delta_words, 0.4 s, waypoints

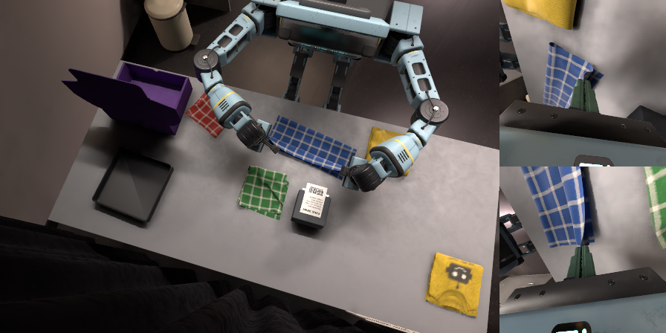R 12 1277 518, 27 92 29, -39 38 -84, 1. L 310 1276 383, -7 91 40, -27 37 -89, 1. Base. Camera 2142, -4 95 30, 100 4 0

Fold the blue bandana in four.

R right 10 up 52 away 23 tipnear 4 ccw 1 tipleft 3 close 1 L right 10 up 52 away 23 tipnear 6 cw 2 close 1 B500500500
